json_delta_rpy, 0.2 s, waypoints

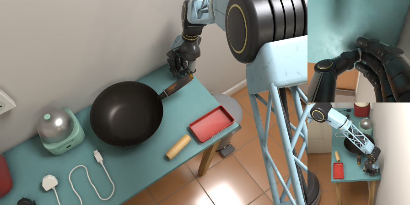R 830 167 39, -11 15 -98, 82 58 0, 0, tips 0 -8 175, 30 3 178, 0 7 178, -30 2 177. Base. Camera 189 244 894, 50 5 -86, -3 -100 -7

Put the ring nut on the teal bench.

{"arm": {"position": {"x": 0.1, "y": 0.1, "z": -3.2}, "thumb": {"thumb_x": 0.0, "thumb_y": 1.7, "thumb_z": -0.5}, "index": {"index_x": 0.0, "index_y": -0.1, "index_z": 0.1}, "middle": {"middle_x": 0.0, "middle_y": -3.8, "middle_z": -1.7}, "ring": {"ring_x": 0.0, "ring_y": 0.6, "ring_z": 0.3}}}
